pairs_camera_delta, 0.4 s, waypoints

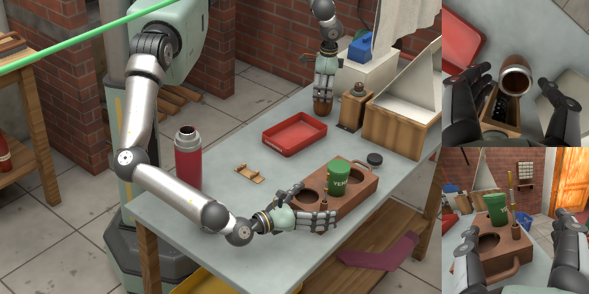R 253 150 1592, 89 -28 36, 46 54 -71, 126, tips 0 -76 145, 23 75 146, 0 74 147, -23 75 146. L 361 -196 2072, 0 81 59, 27 -57 78, 82, tips 0 50 145, 23 -50 147, 0 -50 147, -23 -50 147. Base. Camera 1171, 0 -80 -60

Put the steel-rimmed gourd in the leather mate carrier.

R: position x=+0 y=+0 z=+0 thumb thumb_x=+0 thumb_y=+0 thumb_z=+1 index index_x=+0 index_y=+0 index_z=+0 middle middle_x=+0 middle_y=+0 middle_z=+0 ring ring_x=+0 ring_y=+0 ring_z=+0 | L: position x=+0 y=+14 z=+10 rotation rx=-0.1 ry=+0.1 rz=-0.1 grip=-9 thumb thumb_x=+0 thumb_y=-3 thumb_z=+0 index index_x=+0 index_y=+6 index_z=+0 middle middle_x=+0 middle_y=+6 middle_z=+0 ring ring_x=+0 ring_y=+6 ring_z=+0 | base forward=+0 left=+0 turn_left=+0.0
